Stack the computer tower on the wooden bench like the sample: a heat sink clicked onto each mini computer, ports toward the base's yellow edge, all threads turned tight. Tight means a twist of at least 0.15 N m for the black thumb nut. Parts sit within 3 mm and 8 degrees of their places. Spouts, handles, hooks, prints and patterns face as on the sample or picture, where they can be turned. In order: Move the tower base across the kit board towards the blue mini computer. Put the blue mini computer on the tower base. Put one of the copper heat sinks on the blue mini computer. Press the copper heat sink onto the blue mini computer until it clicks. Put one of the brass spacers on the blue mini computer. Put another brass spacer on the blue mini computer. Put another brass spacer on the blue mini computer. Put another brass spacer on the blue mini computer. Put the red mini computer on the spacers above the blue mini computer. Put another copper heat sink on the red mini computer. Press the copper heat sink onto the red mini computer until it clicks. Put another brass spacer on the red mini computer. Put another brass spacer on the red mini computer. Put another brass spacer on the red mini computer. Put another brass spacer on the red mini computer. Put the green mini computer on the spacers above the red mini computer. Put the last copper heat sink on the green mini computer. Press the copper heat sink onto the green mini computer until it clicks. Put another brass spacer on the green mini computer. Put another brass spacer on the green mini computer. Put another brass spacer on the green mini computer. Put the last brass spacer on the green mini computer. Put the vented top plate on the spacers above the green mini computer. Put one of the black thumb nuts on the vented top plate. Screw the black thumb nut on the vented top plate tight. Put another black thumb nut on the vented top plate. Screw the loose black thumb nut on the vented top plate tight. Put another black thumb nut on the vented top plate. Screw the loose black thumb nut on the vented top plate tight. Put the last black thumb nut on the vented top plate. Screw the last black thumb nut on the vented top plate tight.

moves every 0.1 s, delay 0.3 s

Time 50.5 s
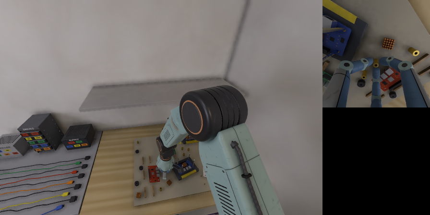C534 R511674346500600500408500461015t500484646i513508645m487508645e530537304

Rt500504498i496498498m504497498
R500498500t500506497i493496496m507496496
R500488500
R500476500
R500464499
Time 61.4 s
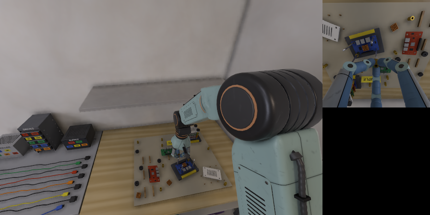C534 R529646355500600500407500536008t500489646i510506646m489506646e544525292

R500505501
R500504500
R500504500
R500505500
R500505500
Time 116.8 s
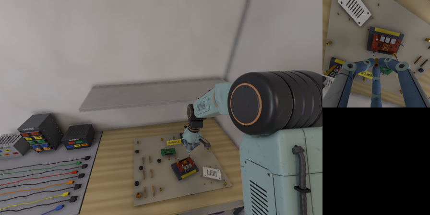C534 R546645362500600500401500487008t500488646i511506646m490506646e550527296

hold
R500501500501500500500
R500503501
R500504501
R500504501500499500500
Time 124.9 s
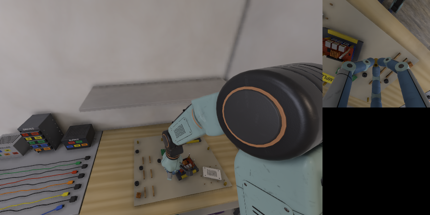C534 R522649335499600500404499471008t500487646i510506646m490506646e542520282

R545491527501495499500
R541495525500495499500
R529504517500496499500
R516511510
R506508504
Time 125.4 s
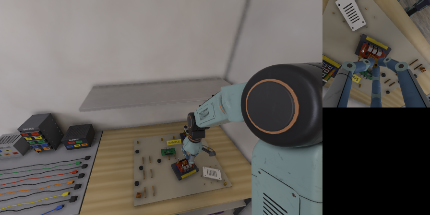C534 R546643350499600500408499462008t500487646i510506646m490505646e551521286

hold
hold
hold
hold
R500501500
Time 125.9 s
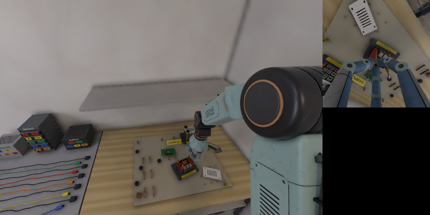C534 R551646352500600500408500460008t500487646i510506646m490505646e552523290

R500503500
R499505500
R499505500500499500500
R499505500
R500504500
R500504500
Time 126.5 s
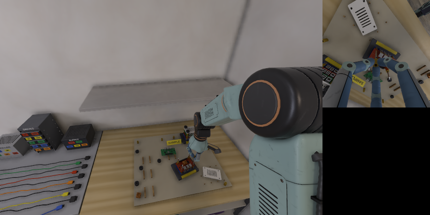C534 R550648352500600500408500460008t500487646i510506646m490505646e552524291

R500504500t500505497i495496497
R500504500
hold
hold
hold
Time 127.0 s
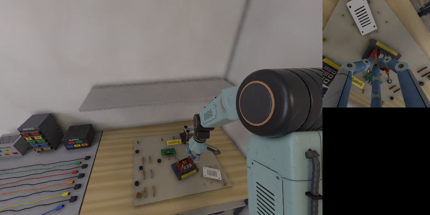C534 R550650352500600500409500460008t500487646i510505646m490505646e552524292

R500507501
R500515501
R500521500
R500522500
R500519500
R500515500
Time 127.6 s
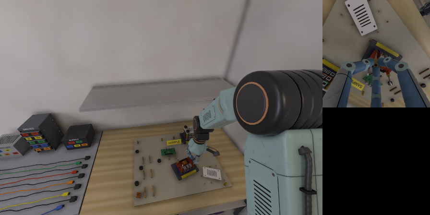C534 R550654352500600500409500460008t500487646i510505646m490505646e552526295

R500509500
hold
hold
R500499500t500504498i496497498m503497498
Rt500501499i499499499m501499499
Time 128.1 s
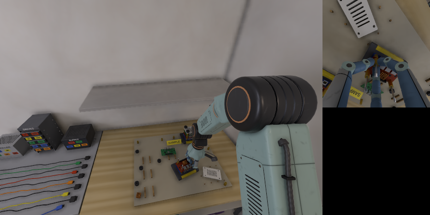C534 R550663352500600500409500460008t500487646i510505646m490505646e551530300

R500499500t500499500i501501500m499501500
Rt500497500i503502500m497502500
Rt500495500i504503500m496502500
Rt500494500i505503500m494503500
R500498500t500496500i505503500m495503500
R500489500
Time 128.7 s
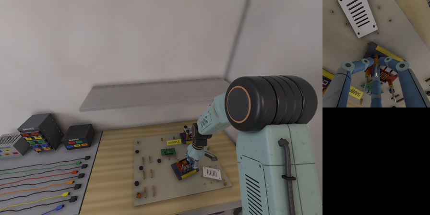C534 R550662352500600500409500460014t500484646i513507646m488507646e551530300

R500477500t500500501
R501468500
R503465502500499500500
R510475510500495500500
R518488518500490500500
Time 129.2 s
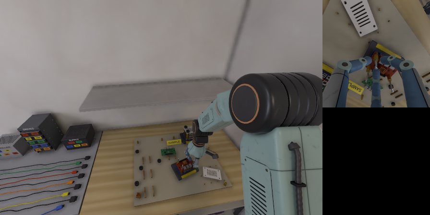C534 R550655352500600500409500460024t500480647i518510646m483510646e552528297

R524502526499486500500
R529511530500484500500
R531517531500483500500
R532519532500482499500
R532520532501482499500
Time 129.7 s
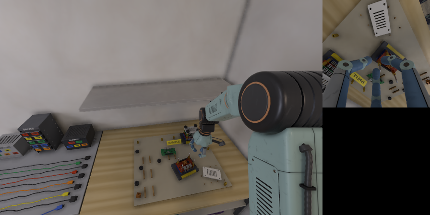C534 R559648361500600500417500445024t500480647i518510646m483510646e555526295

R531520531501482500500
R530520530501483500500
R528518528501484499500
R522514523501487499500
R515510515501492500500
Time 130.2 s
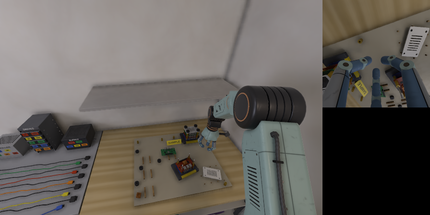C534 R579659380499600499442499418024t500480647i518510646m483510646e565543313

R508505507501496500500
R502501502
hold
hold
R500511500
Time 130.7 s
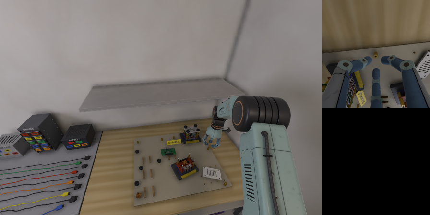C534 R586664387500600500454500411024t500480647i518510646m483510646e569551318

R500521501
R500523501
R500520501
R500512500
hold
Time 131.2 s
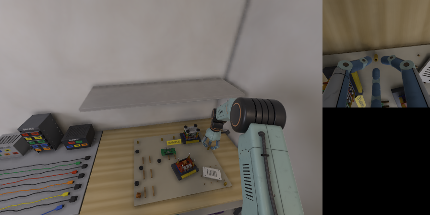C534 R586670387500600500454500411024t500480647i518510646m483510646e569553320

hold
hold
Rt500506500i496498501m504498501
Ri491495501m508495501
Rt500506499i494497500m504498500
Rt500505499i494497499m506497499
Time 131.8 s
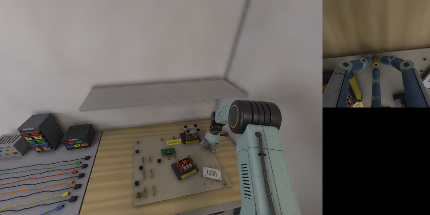C534 R586674387500600500454500411024t500480647i518510646m483510646e570556322

Rt500504498i496498497m505497497
Rt500505498i494496497m507496497
R500498500
R498488499m505497497
R495477496500499500500
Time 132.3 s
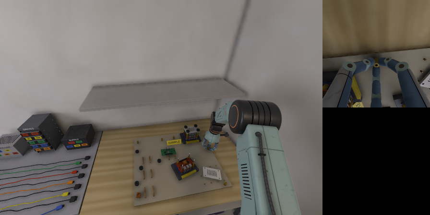C534 R586674387500600500454500411009t500488646i511506646m489506646e570556322

R485470487500497500500i495498497
R474469478500495500500
R467473473499493500500
R463478469499492500500t500505498i494497497m506497497
R461481468499492500500
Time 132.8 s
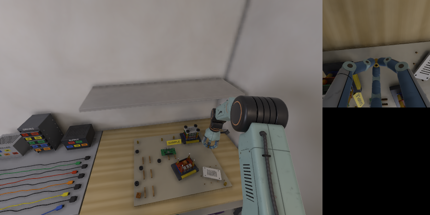C534 R581664383500600501457501410008t500488646i511506646m489506646e565545315

R461482468499493500500
R461483468499493501500
R461484468500492501500
R461484468500492500500
R460484467499492500500
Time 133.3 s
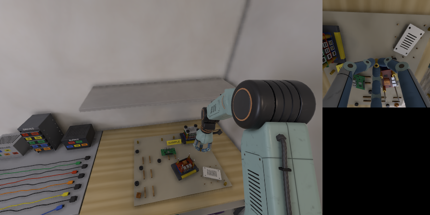C534 R560652366500600500470500404008t500488646i510506646m490506646e555530300

R463487469499493501500
R466492472499493501500
R476501480499495500500
R486509489499497500500
R494508496
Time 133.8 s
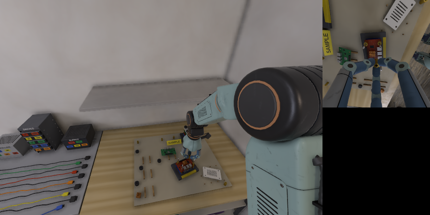C534 R539644349500600501485501401008t500489646i510506646m490506646e547521286

hold
R500500500500500501500
hold
hold
hold
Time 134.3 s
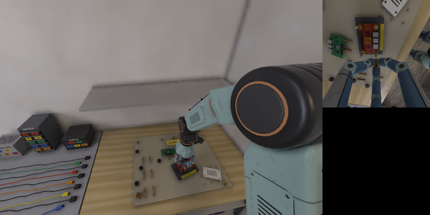C534 R533646345500600500489500401008t500489646i510506646m490506646e546521285

R501502501
R501504501
R500505501
R500504500
R500504500
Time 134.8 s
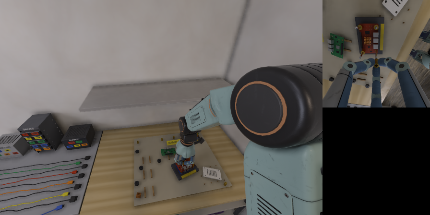C534 R534647345500600500489500401008t500489646i510506646m490506646e546521286

R500505500
R500505500
R500504500
hold
R500501500
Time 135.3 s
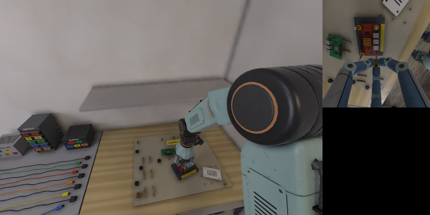C534 R534650345500600500489500401008t500489646i510506646m490506646e545522288

hold
hold
R500507500
R500515500
R500520501
R500523500
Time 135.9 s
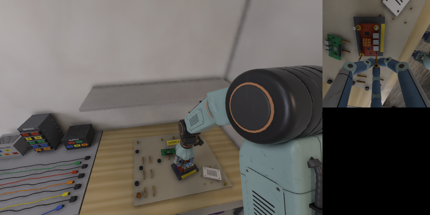C534 R534651345500600500489500401008t500489646i510506646m490506646e545523289

R500521500
R500515500
R500508500t500505497i495497498
hold
Rt500503498i497498498m504498498
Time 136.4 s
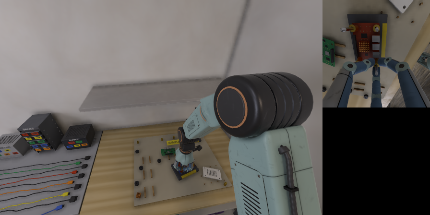C534 R534662345500600500489500401008t500489646i510506646m490506646e544527296

hold
Rt500502499i498498499m503498499
Rt500501500i499499500m501499500
R500499500t500499500i501500500m499500500
Rt500497500i502501500m498501500
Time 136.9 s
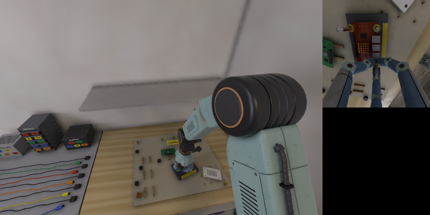C534 R534663345500600500489500401008t500489645i511507646m490507646e544528297

Rt500495500i504503500m496502500
Rt500494500i505503500m495503500
Rm496502500
R500498500t500494501i505502500m495503500
R501488500t500492501i507503500m493504500
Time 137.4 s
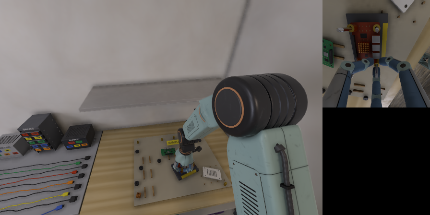C534 R534662345500600500489500401018t500483646i515509646m486509647e544528297

R500475500501501500500m494503500
R500462501501502500500
R499457502500505500500
R497464508500514501500
R495479513500523501500
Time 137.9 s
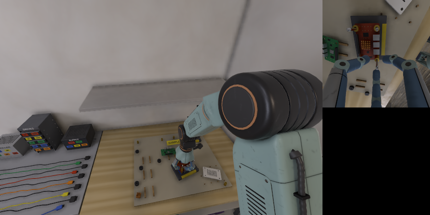C534 R534655345500600501488501401034t500475647i522512646m478513647e544525293

R493493518500532501500
R491503521500537501500
R490509524500542502500
R490513526501547502500
R489516527501550502500
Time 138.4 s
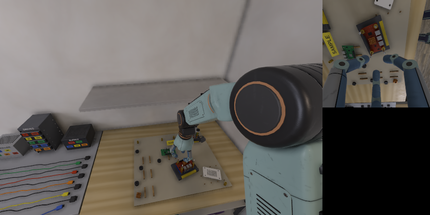C534 R531642353499600502442501418036t500474647i523513647m477513647e545522288

R489516526500548503500
R490515527500549503500
R490515527500549503500
R489516527501550504500
R489515527501550504500
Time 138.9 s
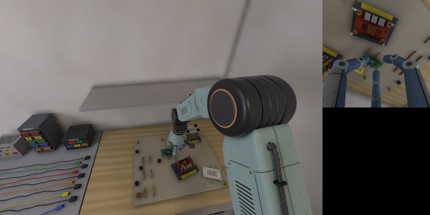C534 R525650368498600504400498496036t500474647i523513647m477513647e541532301

R490515527500549504500
R490516527499549504500
R490517526499547504500
R490519524499545504500
R493520517497533502500
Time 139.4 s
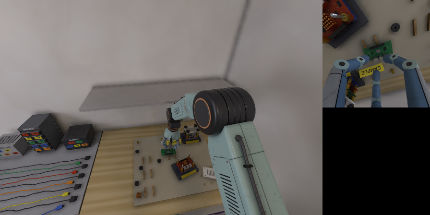C534 R520658381496600506431493572036t500474647i523513647m477513647e539541310

R495519511495520500500
R497513506496510499500
hold
hold
hold
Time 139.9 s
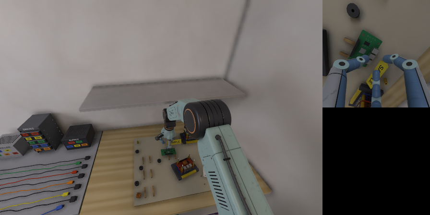C534 R516669391497600501487498599036t500474647i523513647m477513647e535557321

R501504498497500499500
R501509497493501498500
R501512497490501497500
R501512498489501496500
R501510498491500497500
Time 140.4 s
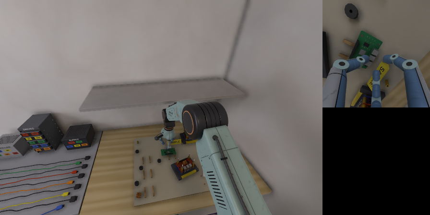C534 R516671391499600497488503599036t500474647i523513647m477513647e534560322

R500507499493500498500
R500504499
hold
R500501500
hold
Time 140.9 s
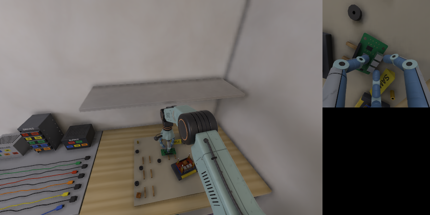C534 R517675389503598482489518598036t500474647i523513647m477513647e533571327

Rt500506500i495498500m505497500
Rt500502499i498499499m502499499
Rt500505498i493497497m507496497
Rt500508497i489494495m511494495
R500499500501500500500m511494496
R500491499509500502500t500506498
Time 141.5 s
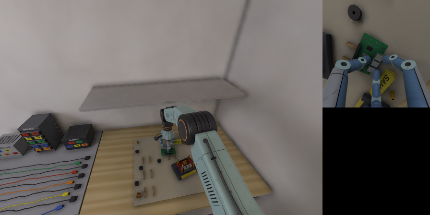C534 R517675389503598482489518598029t500478646i519511645m481511646e533571327

R501481498517501505500t500506498i495496498m504496498
R502465495521504506500t500507498
R504454492520510505500t500506498i495496498m505496498
R507452488511522504500t500507498
R511458483501532505500
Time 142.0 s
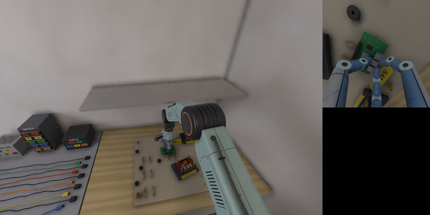C534 R517669389499600499490501600017t500481645i513509643m487509644e534560322

R513471481497539505500
R513484480496541505500t500508497i495496498m506495497
R514491478496544505500
R515492476496548505500
R516492476496548505500
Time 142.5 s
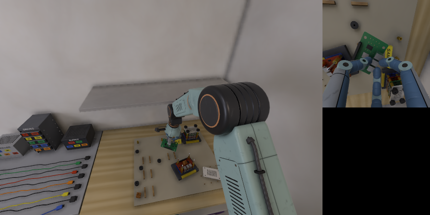C534 R522648380496599513550490586016t500481646i512508644m488509644e541534303

R515492476497548505500
R515493477497548505500
R516493476496549505500
R515493476496548504500
R515493476497548504500
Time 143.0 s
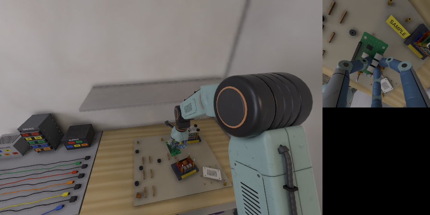C534 R531644367497599511599502512015t500482646i512508644m488509644e545526294

R515494477497547504500
R515496477497547503500
R513502480497541502500
R510508484497533502500
R507516490497522502500
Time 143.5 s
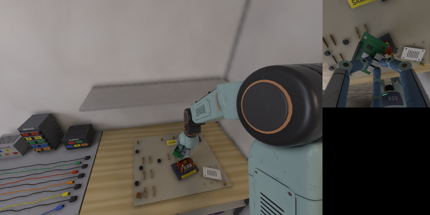C534 R539640353498600508570507429015t500482646i512508644m488509644e549520284

R504520495498512501500i495495497m505494497
R501513498499505500500
R500504499
hold
hold
